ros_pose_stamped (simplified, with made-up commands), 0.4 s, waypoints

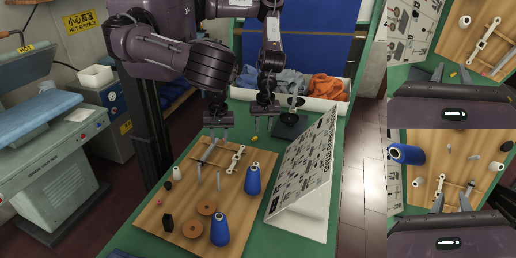R 277 -58 169, 0 0 -100, -94 -34 0, 36. L 409 99 152, 1 0 -100, -94 -34 -1, 36. Base. Camera 571 -758 756, -41 71 -57, 89 44 -9
right_pose: {position: {x: 0.2772, y: -0.0575, z: 0.1693}, orientation: {x: 0.818, y: -0.575, z: 0.001, w: 0.002}}
right_gripper: {position: 0.0361}
left_pose: {position: {x: 0.4087, y: 0.0987, z: 0.1516}, orientation: {x: -0.820, y: 0.573, z: -0.002, w: 0.002}}
left_gripper: {position: 0.0360}
base: {forward: 0.0000, left: 0.0000, turn_left: 0.000}

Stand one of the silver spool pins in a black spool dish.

right_pose: {position: {x: 0.2769, y: -0.0596, z: 0.1692}, orientation: {x: 0.818, y: -0.575, z: 0.001, w: 0.001}}
left_pose: {position: {x: 0.4088, y: 0.0968, z: 0.1521}, orientation: {x: -0.820, y: 0.573, z: -0.002, w: 0.002}}
base: {forward: -0.0192, left: -0.0355, turn_left: -0.187}
